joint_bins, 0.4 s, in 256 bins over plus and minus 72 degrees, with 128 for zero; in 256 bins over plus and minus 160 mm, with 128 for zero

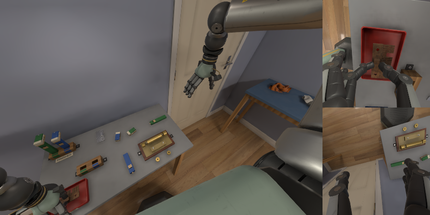R joints -29 136 31 102 -74 36 41, 502 -378 351, 0 0 -100, 0 100 0, 126, tips 0 -75 145, 23 74 147, 0 74 147, -23 74 147. L joints 98 81 -124 133 -70 -17 -30, 313 366 59, -1 1 -100, 98 20 0, 8, tips 0 14 145, 23 -79 145, 0 -11 146, -23 -77 145. Torso joints 783. Base. Camera 130 -27 691, 66 -24 -71, -34 -94 0

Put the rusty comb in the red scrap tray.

128 128 128 128 128 128 128 255 128 128 128 128 128 128 128 128 128 128 128 128 121 126 126 122 136 124 121 0 128 128 128 128 128 128 128 128 128 128 128 128 128 128 128 128
